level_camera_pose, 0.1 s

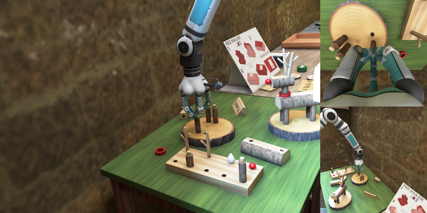R 72 437 997, 0 100 1, -100 0 4, 6, tips 0 -12 145, 11 -3 146, 6 9 146, -7 9 146, -11 -4 146. Base. Camera 544, -5 36 93, 99 13 0
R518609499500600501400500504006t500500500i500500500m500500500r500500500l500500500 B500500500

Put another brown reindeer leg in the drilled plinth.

R518613499500600500400500504000t500509495i487504492m493488492r508490493l514504492
